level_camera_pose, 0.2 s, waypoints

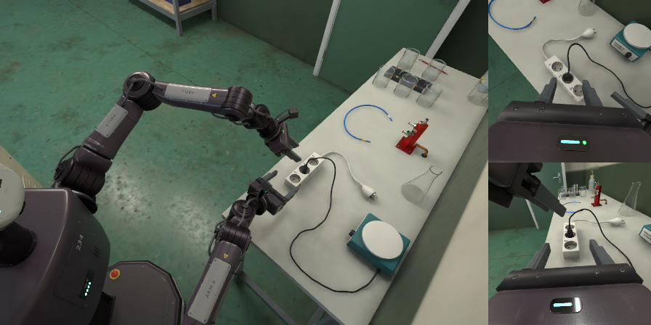R 163 741 486, 68 24 70, 72 0 -70, 78. L 200 692 576, 69 72 1, 1 0 -100, 50. Camera 838, 3 80 60, 100 -4 0
R541685372568524570572500430078 L550673394569572501501500400050

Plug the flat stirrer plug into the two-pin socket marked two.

done
